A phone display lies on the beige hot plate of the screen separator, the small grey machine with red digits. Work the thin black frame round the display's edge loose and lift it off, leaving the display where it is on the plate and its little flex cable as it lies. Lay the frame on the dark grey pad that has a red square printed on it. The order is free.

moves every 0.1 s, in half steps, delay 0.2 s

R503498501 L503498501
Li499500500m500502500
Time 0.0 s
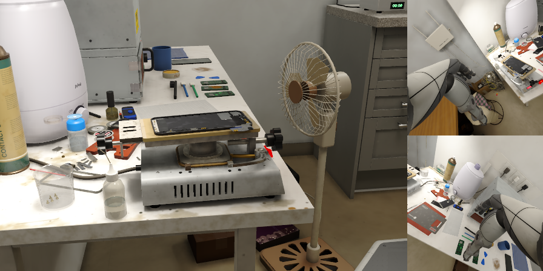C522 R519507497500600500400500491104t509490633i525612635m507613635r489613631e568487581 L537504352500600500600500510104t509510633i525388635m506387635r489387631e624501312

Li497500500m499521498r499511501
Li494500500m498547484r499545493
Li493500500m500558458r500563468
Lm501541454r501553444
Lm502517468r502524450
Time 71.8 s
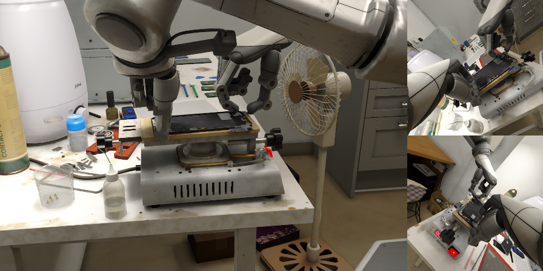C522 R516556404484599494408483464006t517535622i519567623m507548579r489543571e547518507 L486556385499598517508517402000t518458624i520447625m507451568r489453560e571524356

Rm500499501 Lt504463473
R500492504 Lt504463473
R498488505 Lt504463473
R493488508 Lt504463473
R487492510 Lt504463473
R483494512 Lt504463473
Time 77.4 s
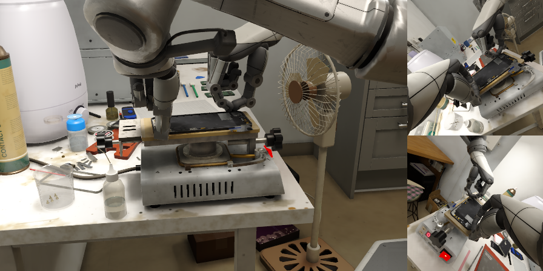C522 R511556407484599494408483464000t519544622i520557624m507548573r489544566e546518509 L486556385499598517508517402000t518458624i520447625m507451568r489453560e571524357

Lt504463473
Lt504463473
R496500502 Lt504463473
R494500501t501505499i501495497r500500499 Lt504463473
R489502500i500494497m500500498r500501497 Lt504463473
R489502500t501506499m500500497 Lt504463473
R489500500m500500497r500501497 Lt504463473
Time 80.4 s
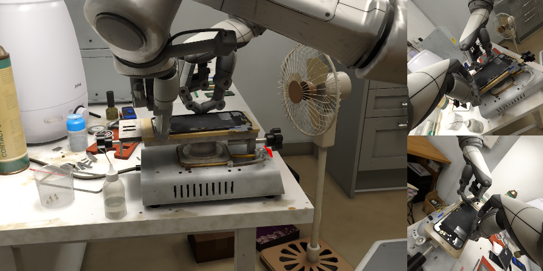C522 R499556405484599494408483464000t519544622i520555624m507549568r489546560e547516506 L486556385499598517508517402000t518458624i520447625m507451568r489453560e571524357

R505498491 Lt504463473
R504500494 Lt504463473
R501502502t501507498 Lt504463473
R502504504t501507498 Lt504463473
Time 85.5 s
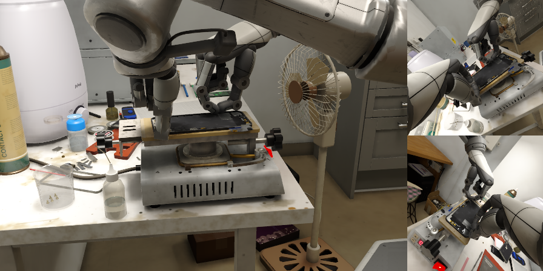C522 R507556405484598493408482464000t519547622i520559625m507549568r489546560e547518507 L486556385499598517508518402000t518458624i520447625m507451568r489453560e571524357

R515504509e499498503 Lt504463473
R515504509 Lt504463473
R514506507 Lt504463473
R512506508 Lt504463473
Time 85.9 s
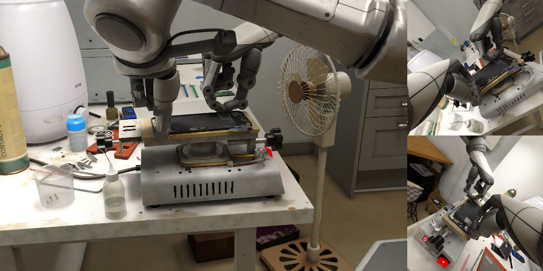C522 R509556406484598493408482464000t519547622i520559625m507549568r489546560e546518508 L486556385499598517508517402000t518458624i520447625m507451568r489453560e571524357

R510506507 Lt504463473
Lt504463473
Lt504463473
Lt504463473
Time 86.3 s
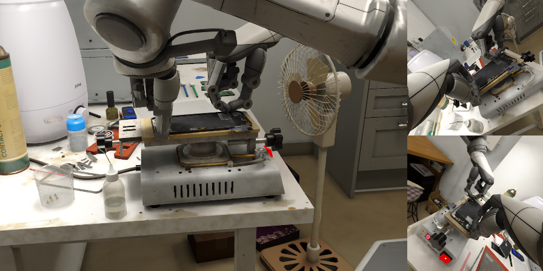C522 R511556406484598493408483464000t519547622i520559625m507549568r489546560e546518508 L486556385499598517508517402000t518458624i520447625m507451568r489453560e571524357

Lt504463473
R504504505t500500499i500495497m500499503r500499502 Lt504463473
R504502505t499493500i499502498m500498508r500498506 Lt504463473
R502500505t498489501i499507499m500500508r500498507 Lt504463473
R502496505t498489501i498508499m500500505r500499506 Lt504463473
R502494505500496500500t498488502m500500502r500499506 Lt504463473
R502494504500488500500t498491502i499502500m500500502 Lt504463473
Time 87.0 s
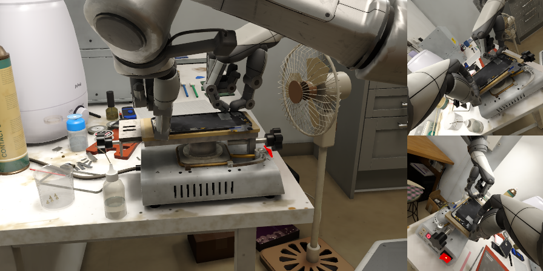C522 R511556406484599494408483464000t518542621i519563624m507548576r489544567e546518508 L486556385499598517508517402000t518458624i520447625m507451568r489453560e571524357

R502494504500478500500t499494501m500500502 Lt504463473
R502494504500468500500t499497501m500500502 Lt504463473
R502492504498462501500t500502500i500499500m500500502 L504500505t504463473
R502490504498460501500t501503500 Lt504463473
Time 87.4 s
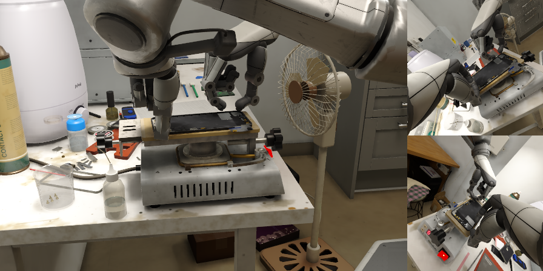C522 R511555406485599492413483453010t517532623i518567624m507548578r489543572e546517511 L486556385499598517508517402000t518458624i520447625m507451568r489453560e571524357

R500490504500460500500m500500502e497484532 Lt504463473
R500490504499462498500e497480528 Lt504463473
R501492502499462498500t500501500e498484521 Lt504463473
R501492502499462498500e498480516 L505500502t504463473
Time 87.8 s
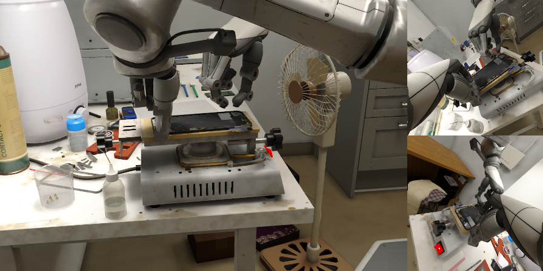C522 R511554406488599488431483430007t517534623i518567624m507547580r489543572e545515519 L486556385499598517508517402000t518458624i520447625m507451568r489453560e571524357

R502492504498462501500e498476514 Lt504463473
R502490504498462501500e498476510 Lt504463473
R502490504499460498500 Lt504463473
R502492504499460498500 Lt504463473
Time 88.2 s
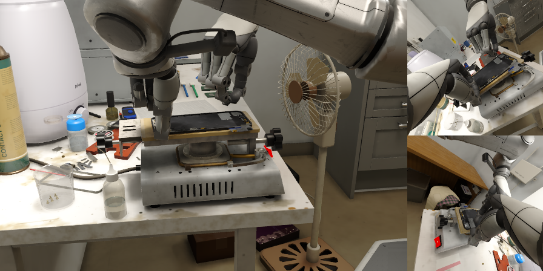C522 R511553406492599485453483413006t517535623i518567624m507547580r489543572e545510523 L486556385499598517508517402000t518458624i520447625m507451568r489453560e571524356

R502492504500462500500 Lt504463473
R502494504500462500500 Lt504463473
R503494501500462500500 Lt504463473
R505498502500462500500 Lt504463473
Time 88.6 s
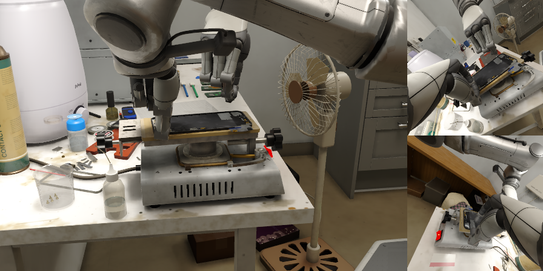C522 R511552407497599483480483404006t517535623i518567624m507547580r489543572e545504524 L486556385499598517508517402000t518458624i520447625m507451568r489453560e571524356

R503502503502460499500 Lt504463473
R503504503502460499500 Lt504463473
R503504501500460500500 Lt504463473
R503504501500464500500 Lt504463473
